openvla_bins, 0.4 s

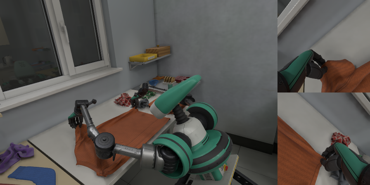R -25 130 1452, 8 93 36, -79 -16 59, 0, tips 17 46 121, 20 59 126, 4 56 124, -13 52 122, -28 54 109. L -399 226 1143, 5 93 36, 79 18 -59, 0, tips 17 -44 122, 20 -60 126, 4 -58 126, -13 -52 122, -28 -54 109. Base. Camera 1442, -9 -93 -35

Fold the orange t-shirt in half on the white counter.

136 117 116 132 126 133 0 128 128 128 128 128 128 128 128 128 128 128 128 128 128 128 151 100 96 135 124 136 0 128 128 128 128 128 128 128 128 128 128 128 128 128 128 128 128 128 128
